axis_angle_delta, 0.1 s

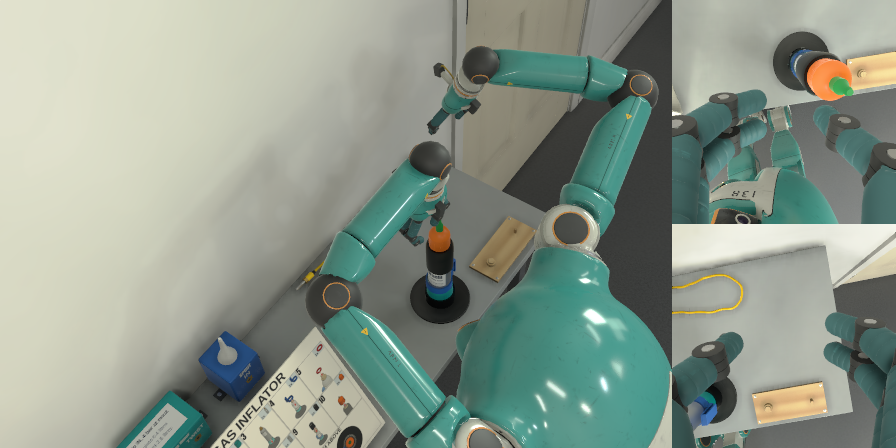R 415 -484 323, 37 -12 -92, -31 -95 0, 57, tips 0 -38 145, 12 36 146, -12 36 146. L 329 -181 342, 11 -8 -99, -37 -93 3, 33, tips 0 30 149, 12 -20 147, -12 -20 146. Base. Camera -88 672 1637, 36 -49 -80, -88 -47 -11

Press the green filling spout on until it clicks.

right position: 0.0 0.1 0.0; rotation: -0.70 0.70 -0.14 0.1; gripper: 5.7; thumb: 0.0 0.0 0.0; index: 0.0 0.1 0.0; middle: 0.0 0.1 0.0
left position: 0.1 4.2 1.3; rotation: -0.84 -0.54 -0.07 7.7; gripper: 2.5; thumb: 0.0 -0.8 -0.3; index: 0.0 -0.1 0.0; middle: 0.0 0.0 0.0
base: 0.0 0.0 0.0
